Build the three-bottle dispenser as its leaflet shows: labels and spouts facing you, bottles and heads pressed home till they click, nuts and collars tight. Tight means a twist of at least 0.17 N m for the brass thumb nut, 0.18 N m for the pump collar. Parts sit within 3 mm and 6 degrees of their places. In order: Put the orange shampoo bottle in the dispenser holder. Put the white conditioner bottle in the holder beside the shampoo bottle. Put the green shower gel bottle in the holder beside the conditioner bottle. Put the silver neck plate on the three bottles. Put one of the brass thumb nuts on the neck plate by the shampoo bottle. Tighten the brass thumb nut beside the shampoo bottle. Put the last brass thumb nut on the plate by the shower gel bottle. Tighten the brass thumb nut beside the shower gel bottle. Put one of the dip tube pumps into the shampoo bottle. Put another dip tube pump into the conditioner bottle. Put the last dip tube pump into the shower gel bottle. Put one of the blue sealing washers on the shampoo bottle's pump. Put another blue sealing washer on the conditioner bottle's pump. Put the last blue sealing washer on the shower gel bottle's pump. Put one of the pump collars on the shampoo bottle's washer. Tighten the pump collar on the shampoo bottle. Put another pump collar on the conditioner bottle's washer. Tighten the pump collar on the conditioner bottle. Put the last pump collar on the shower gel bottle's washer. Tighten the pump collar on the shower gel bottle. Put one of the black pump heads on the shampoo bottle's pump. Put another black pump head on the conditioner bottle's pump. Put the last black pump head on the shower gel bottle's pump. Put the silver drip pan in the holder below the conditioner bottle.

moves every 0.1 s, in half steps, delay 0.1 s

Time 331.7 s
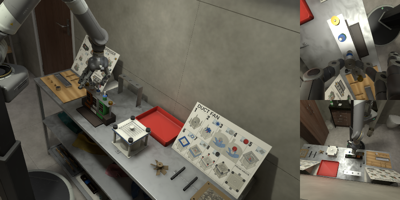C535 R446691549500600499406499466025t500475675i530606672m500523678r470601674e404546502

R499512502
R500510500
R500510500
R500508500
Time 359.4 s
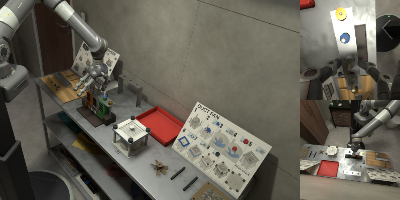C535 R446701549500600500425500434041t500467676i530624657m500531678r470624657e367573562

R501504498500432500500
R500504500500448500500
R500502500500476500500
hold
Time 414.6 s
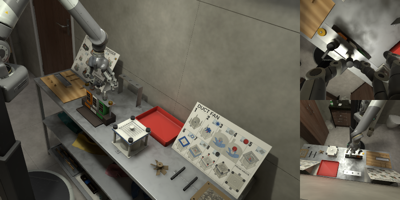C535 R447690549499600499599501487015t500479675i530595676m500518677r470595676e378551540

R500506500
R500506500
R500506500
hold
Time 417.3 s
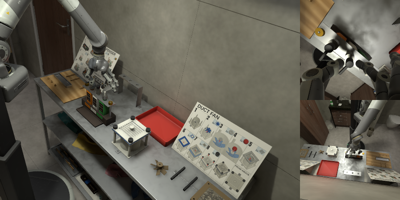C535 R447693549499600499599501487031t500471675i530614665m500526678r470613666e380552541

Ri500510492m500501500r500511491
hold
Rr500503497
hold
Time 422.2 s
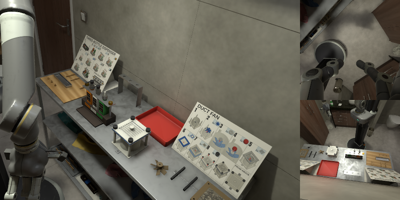C535 R424675360499600500496500400032t500471675i530624657m500527678r470624657e401543431

B494500437
B494500442
B495500446
B495500450
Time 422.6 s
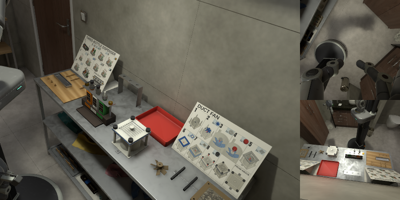C535 R402675344499600500478500403032t500471675i530624657m500527678r470624657e393543419

R502500501 B495500456
B496500461
B497500467
B497500472
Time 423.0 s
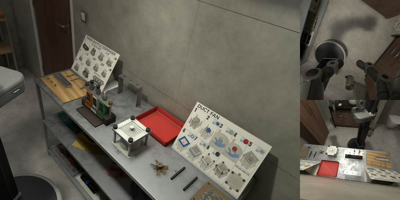C535 R386675336499600500465500406032t500471675i530624657m500527678r470624657e387543412

B498500478
B498500484
R503500500 B499500490
hold
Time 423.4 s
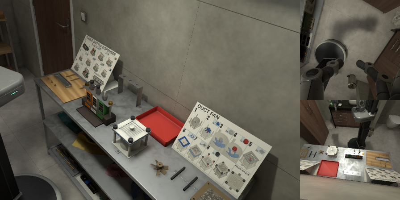C535 R377675333499600500459500409032t500471675i530624657m500527678r470624657e384543409

R502500501 B505500499
B516500501
B530500502
B542500504
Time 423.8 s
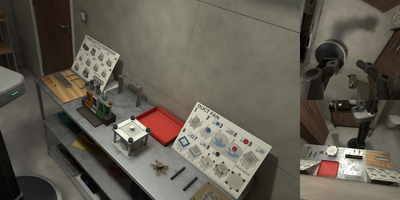C535 R380675331500600500458500409032t500471675i530624657m500527678r470624657e390543406

B552500504
B558500504
B560500503
B559500502
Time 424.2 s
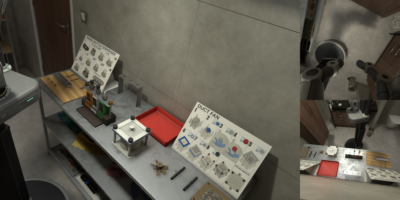C535 R406675321499600500459500409032t500471675i530624657m500527678r470624657e413543397

B555500501
B548500501
B538501501
B525501501
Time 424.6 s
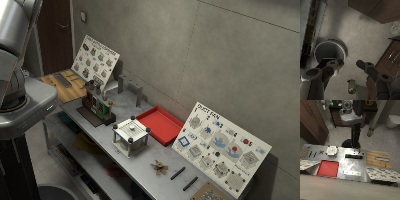C535 R424675313499600500459500409032t500471675i530624657m500527678r470624657e432543389

B512500499
B503500501
B500500508
B501500518
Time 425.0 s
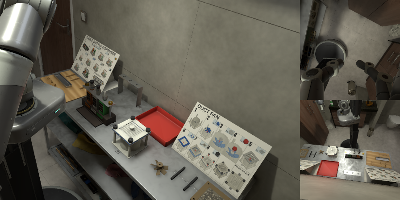C535 R430675312499600500460500408032t500471675i530624657m500527678r470624657e436543388

B502501527
R504500501 B503501536
B503501543
B504501551
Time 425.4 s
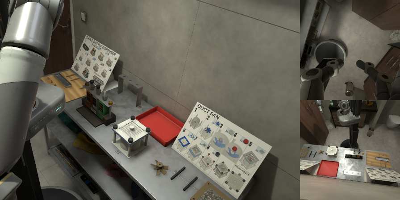C535 R444675318499600500470500405032t500471675i530624657m500527678r470624657e441543394

R502500501 B504501558
B505501563
B505501568
B506501573
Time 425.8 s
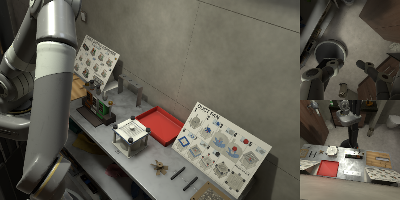C535 R467675332499600500489500401032t500471675i530624657m500527678r470624657e450543407

B506501576
B506501578
B506501580
B506501580
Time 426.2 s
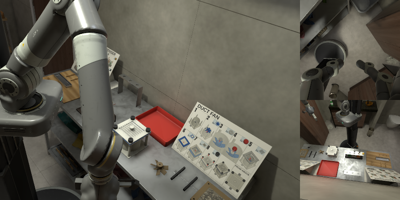C535 R488675352499600500510500401032t500471675i530624657m500527678r470624657e456543424

B506501579
B506501578
B506501576
B506501574
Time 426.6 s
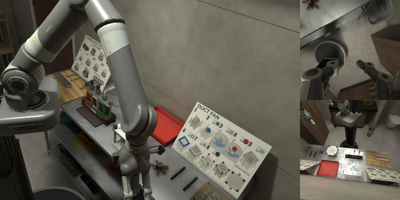C535 R507675381499600500534500406032t500471675i530624657m500527678r470624657e459543442

B505501569
B504501564
B504501559
B504501552
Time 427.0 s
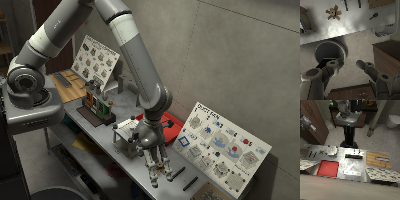C535 R517675408499600499553500415032t500471675i530624657m500527678r470624657e457543458

B504501544
B503501537
B502501529
R500500497 B501501521
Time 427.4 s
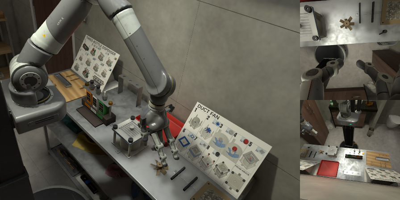C535 R521675426499600499563500423032t500471675i530624657m500527678r470624657e455543467

R500500497 B500501513
R500500497
hold
hold
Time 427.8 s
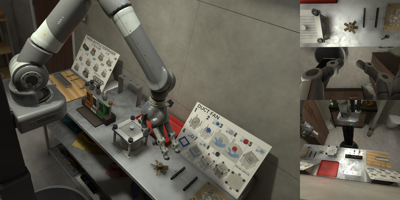C535 R521675430500600499566500425032t500471675i530624657m500527678r470624657e454543468

hold
R500502500 B500500500
R500512500e500512500
R500528500e500530500
R500542500e502542501
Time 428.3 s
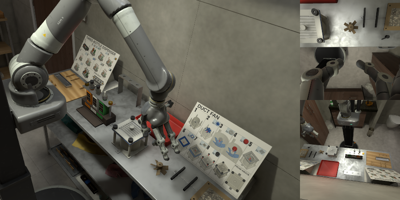C535 R521677430500600500566500425032t500471675i530624657m500527678r470624657e455547468

R500550500e504546501
R500550500e503544500
R500544500e501542498
R500536500e497538500
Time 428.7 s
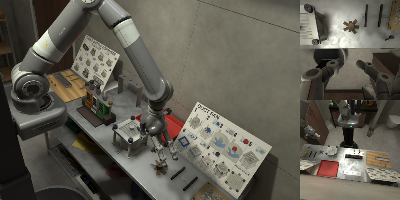C535 R521689430499600500566500425032t500471675i530624657m500527678r470624657e456557468

R500526500e492534501
Re493518499
hold
hold
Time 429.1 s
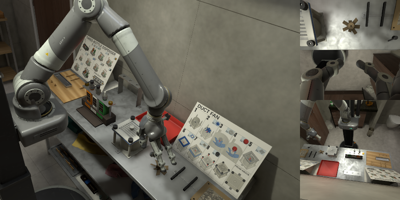C535 R521692430500600499566500425032t500471675i530624657m500527678r470624657e454561468

hold
hold
R513512490500506500500
R532524477500512500500
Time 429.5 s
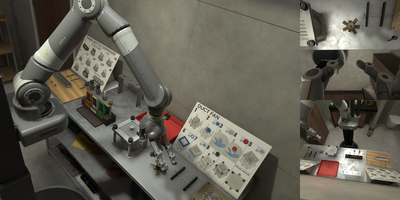C535 R521693430500600500565500424032t500471675i530624657m500527678r470624657e456562468

R549538465500520500500
R561544456500524500500
R567550451501528498500
R572552448500530497500
